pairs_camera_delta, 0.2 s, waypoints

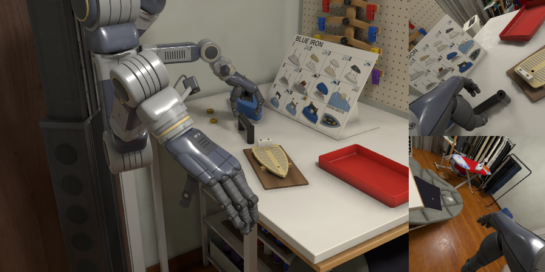R 20 116 727, 4 91 41, 87 16 -46, 96, tips 15 -12 123, 21 106 124, 4 106 125, -13 107 122, -28 104 102. L 134 -77 1487, 4 91 41, -98 11 -15, 51, tips 15 -14 125, 24 -80 126, 7 -80 125, -10 -40 61, -22 -40 55. Base. Camera 1441, -4 -91 -41

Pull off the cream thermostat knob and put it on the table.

R: position x=+0 y=+0 z=+0 | L: position x=-1 y=-49 z=-10 rotation rx=+0.0 ry=+0.0 rz=+0.1 grip=+4 thumb thumb_x=+0 thumb_y=+2 thumb_z=+0 index index_x=-1 index_y=-1 index_z=+0 middle middle_x=+0 middle_y=-2 middle_z=+0 ring ring_x=-1 ring_y=+0 ring_z=+2 little little_x=+1 little_y=+2 little_z=+3
